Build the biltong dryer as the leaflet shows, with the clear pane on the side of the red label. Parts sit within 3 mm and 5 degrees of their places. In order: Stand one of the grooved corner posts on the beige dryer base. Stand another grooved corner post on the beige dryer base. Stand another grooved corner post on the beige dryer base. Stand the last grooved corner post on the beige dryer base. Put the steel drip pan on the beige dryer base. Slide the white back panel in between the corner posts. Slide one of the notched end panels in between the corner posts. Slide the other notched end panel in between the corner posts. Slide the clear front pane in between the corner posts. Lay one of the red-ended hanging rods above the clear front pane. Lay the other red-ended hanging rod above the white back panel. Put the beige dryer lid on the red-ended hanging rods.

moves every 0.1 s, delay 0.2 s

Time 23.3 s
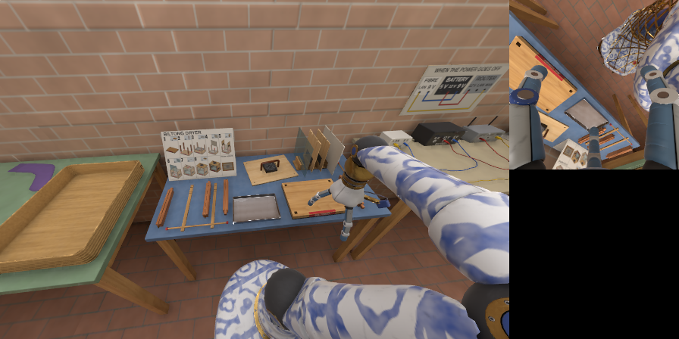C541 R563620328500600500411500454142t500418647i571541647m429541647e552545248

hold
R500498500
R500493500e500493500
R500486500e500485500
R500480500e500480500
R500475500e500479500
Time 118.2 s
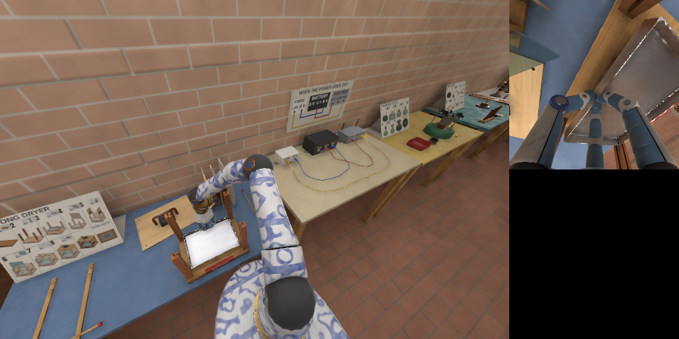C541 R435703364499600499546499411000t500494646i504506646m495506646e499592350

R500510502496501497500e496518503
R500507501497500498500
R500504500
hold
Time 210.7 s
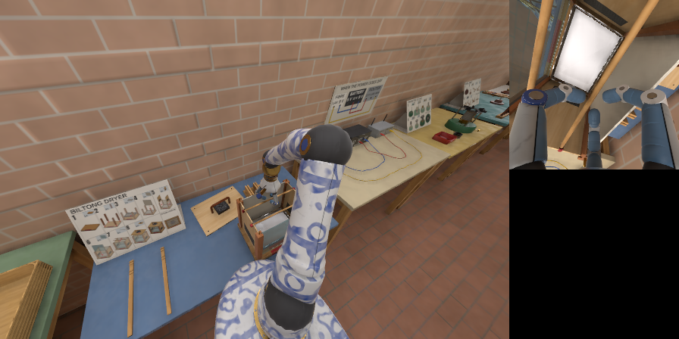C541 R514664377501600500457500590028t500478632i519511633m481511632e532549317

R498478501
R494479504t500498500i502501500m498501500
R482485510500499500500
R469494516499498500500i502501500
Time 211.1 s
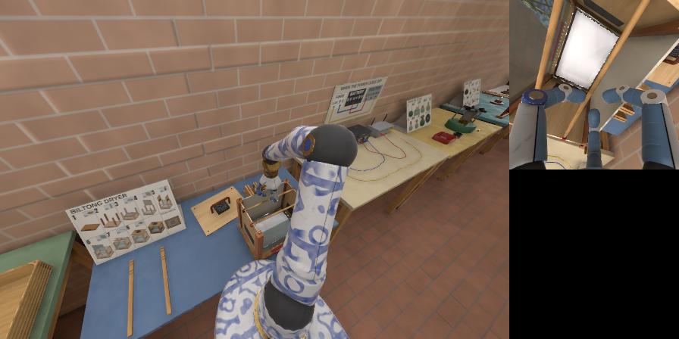C541 R514657378501600500457500590028t500478632i519511633m481511632e532547314

R458501523499497501500
R452505526500496501500
R450512525501496500500
R449520523501496500500
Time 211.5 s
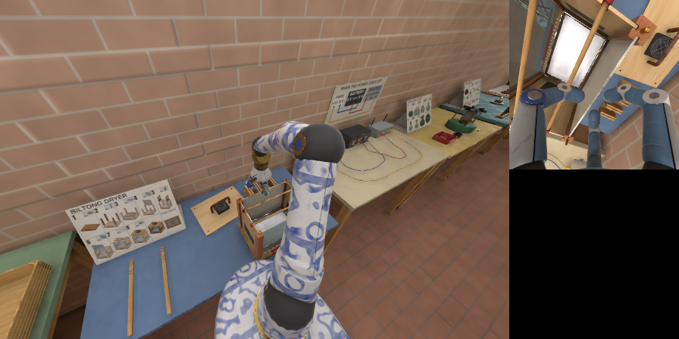C541 R501654384500600499455501589032t500476632i521512633m480512632e527549320

R454529519501496501500
R457535516501496501500
R459539514502496501500
R460541513502496501500e476536523
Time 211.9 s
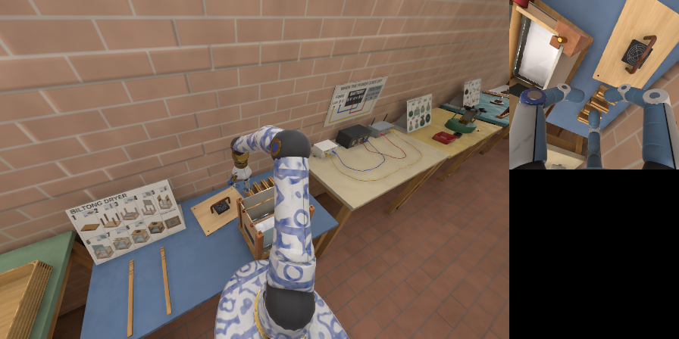C541 R479662394500600499449501586032t500476632i521512633m479512632e517561334

R460542513501496501500
R461542513501496501500
R462540512502496501500
R465537511502497501500
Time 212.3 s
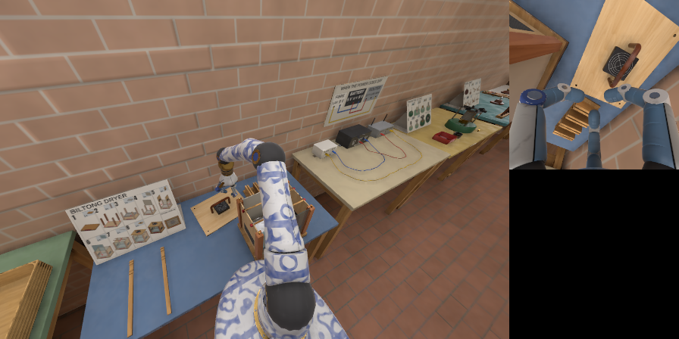C541 R461680401500600499445501583032t500476632i521512633m479512632e505578345

R473529508501498501500
R482520506501498501500
R491509503
hold
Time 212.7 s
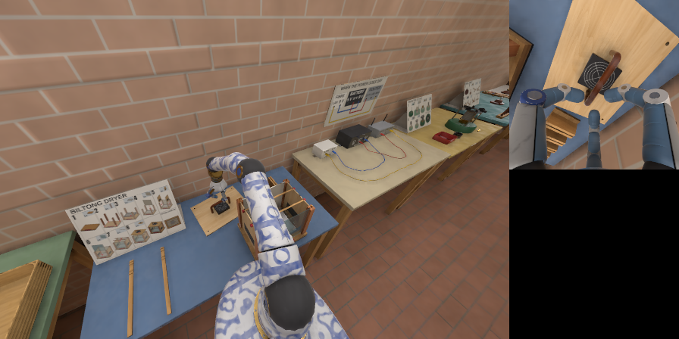C541 R446696405499600499441500581032t500476632i521512633m479512632e493596349

hold
hold
hold
R500507501
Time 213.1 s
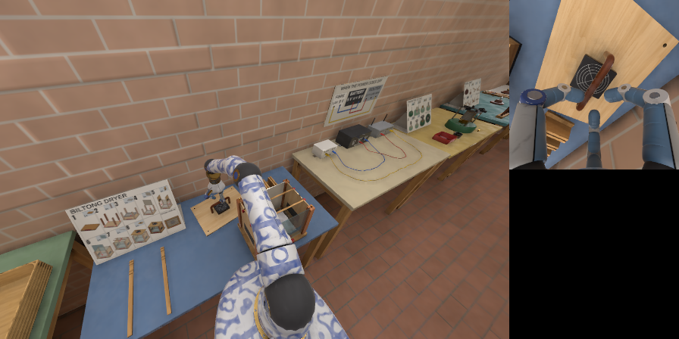C541 R444698406499600500440499580032t500476632i521512633m479512632e491599350

R499514501501500499500
R499516500
R500514500
R501512500
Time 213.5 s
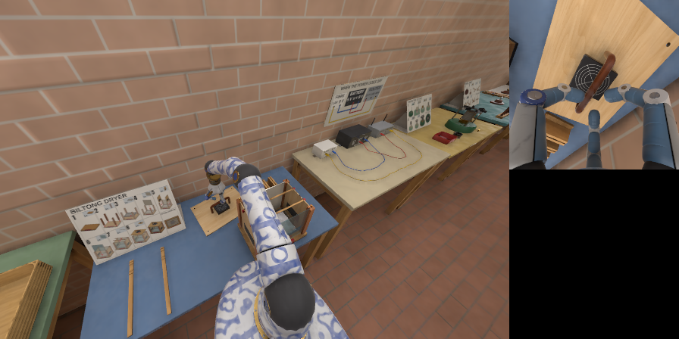C541 R444701406499600500440499580032t500476632i521512633m479512632e490601350

R500511500t500503500i498498500m502499500
R500507500t500505500i496497500m504498500
R500504500i496497500
Rt500504500i495498500m504497500
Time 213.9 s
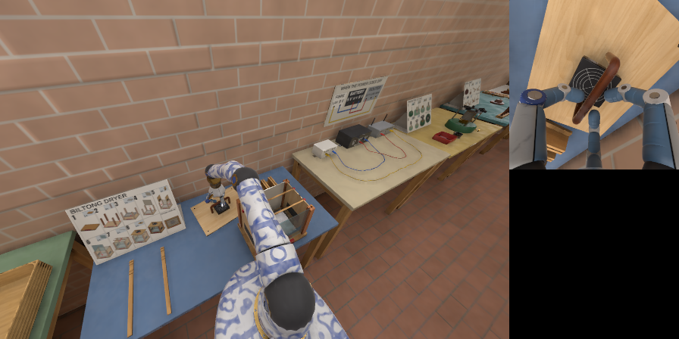C541 R444707406499600501440499580031t500477632i521512633m480512632e489605350

Ri495498500m504497500
Rt500500501i495497500m504497500
Rt500498500i496497500m504497500
Ri495496500m505497500
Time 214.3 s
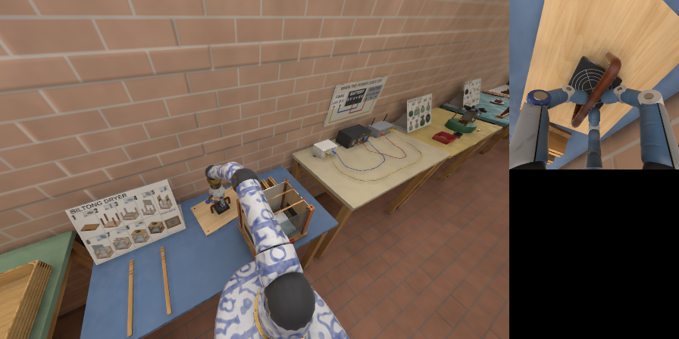C541 R444708406499600501440499580021t500482632i515510633m484509633e489606350

Ri495496499m505497499
Ri495496499m501499499
Ri495496499m499500499
Ri495496499
